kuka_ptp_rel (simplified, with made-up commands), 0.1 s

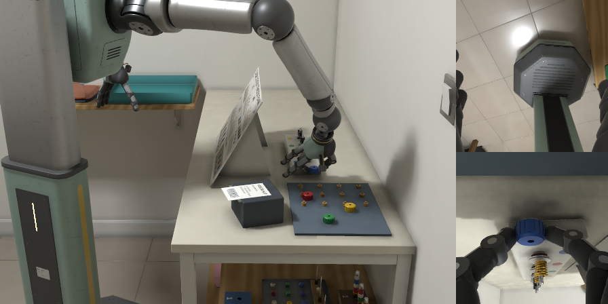R joints 51 97 -104 88 -10 23 -29, 364 -610 36, 45 26 -85, -50 87 0, 25, tips 0 -23 145, 23 89 140, 0 19 146, -23 90 139. L joints 95 36 -116 113 -67 -5 -105, 454 170 112, 0 0 -100, 0 -100 0, 126, tips 0 76 145, 23 -74 147, 0 -74 147, -23 -74 147. Torso joints 807. Base. Camera -1171 -1075 721, 83 41 -37, 44 -90 -1

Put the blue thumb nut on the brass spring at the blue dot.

R: PTP_REL {A1 0.19, A2 0.90, A3 0.85, A4 0.82, A5 -1.14, A6 0.01, A7 -0.26}
R: GRIP(10.3)
R: SET_index({index_x 0.0, index_y 1.0, index_z -0.8})
R: SET_ring({ring_x 0.0, ring_y 0.8, ring_z -1.1})
